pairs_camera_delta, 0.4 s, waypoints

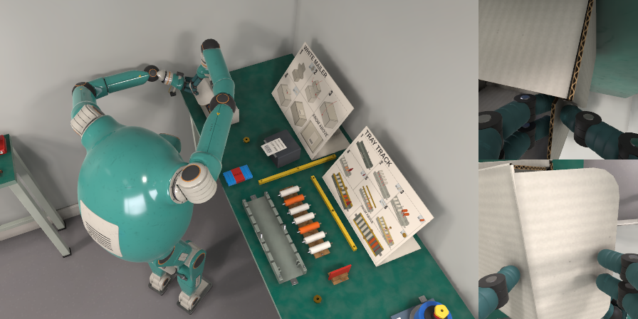R -145 -304 2004, -15 54 83, -92 24 -32, 65, tips 0 -42 146, 12 41 147, -12 40 147. L -166 -324 2110, 91 21 35, -12 -68 72, 1, tips 0 10 145, 12 -8 146, -12 -8 147. Base. Camera 1614, -2 -59 -81

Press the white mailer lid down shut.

R: position x=+0 y=+1 z=+2 rotation rx=-0.3 ry=-0.2 rz=+0.3 grip=+1 thumb thumb_x=+0 thumb_y=+0 thumb_z=+0 index index_x=+0 index_y=+0 index_z=+0 middle middle_x=+0 middle_y=+0 middle_z=+0 | L: position x=-25 y=-1 z=-11 rotation rx=-0.4 ry=-0.3 rz=-0.1 grip=+17 thumb thumb_x=+0 thumb_y=+10 thumb_z=+0 index index_x=+0 index_y=-9 index_z=+0 middle middle_x=+0 middle_y=-8 middle_z=+0 | base forward=+0 left=+0 turn_left=+0.0
